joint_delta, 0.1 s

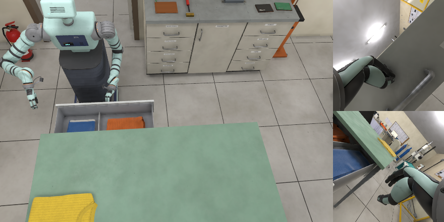R joints 32 56 -18 128 55 -89 71, 523 -241 871, 25 3 -97, 96 10 26, 37, tips 13 15 105, 18 64 106, 3 64 106. L joints -10 8 -8 112 21 -2 -15, 462 198 721, 76 -11 -64, -63 10 -77, 0, tips 12 -36 102, 19 -42 105, 3 -41 104. Torso joints 173. Base. Camera 1409 453 2289, -48 10 -87, 9 99 6

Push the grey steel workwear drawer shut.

R500500500499500500500499t500500500i500500500 L548487517466502480506500t501499500i500501499m500497501 B500500500
